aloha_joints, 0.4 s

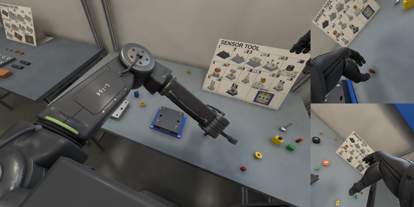R joints 126 51 -99 104 -93 81 -126, 531 -204 414, 0 0 -100, 100 0 0, 81, tips 13 -10 103, 18 89 104, 3 89 105, -11 90 102, -24 88 86. L joints 92 2 -119 97 46 -64 105, 479 -93 65, 0 0 -100, -98 18 0, 30, tips 13 -18 104, 20 -60 105, 5 -60 105, -8 -34 55, -18 -33 50. Torso joints 748. Base. Head 22 50. Camera 125 27 593, 59 24 -77, 37 -93 0
[1.608, 0.028, -2.079, 1.697, 0.811, -1.123, 1.835, 0.37, 0.013, -0.018, 0.104, 0.020, -0.060, 0.105, 0.005, -0.060, 0.105, -0.008, -0.034, 0.055, -0.018, -0.033, 0.050, 2.203, 0.884, -1.723, 1.815, -1.618, 1.415, -2.206, 1.00, 0.013, -0.010, 0.103, 0.018, 0.089, 0.104, 0.003, 0.089, 0.105, -0.011, 0.090, 0.102, -0.024, 0.088, 0.086, 0.748, 0.000, 0.000, 0.000, 0.378, 0.879]

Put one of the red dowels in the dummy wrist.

[1.490, 0.026, -2.079, 1.619, 0.717, -1.114, 1.815, 0.37, 0.013, -0.018, 0.104, 0.020, -0.059, 0.105, 0.005, -0.060, 0.105, -0.009, -0.034, 0.055, -0.018, -0.033, 0.050, 2.203, 0.885, -1.723, 1.816, -1.619, 1.414, -2.205, 1.00, 0.013, -0.010, 0.103, 0.018, 0.089, 0.104, 0.003, 0.089, 0.105, -0.011, 0.090, 0.102, -0.024, 0.088, 0.086, 0.748, 0.000, 0.000, 0.000, 0.378, 0.879]
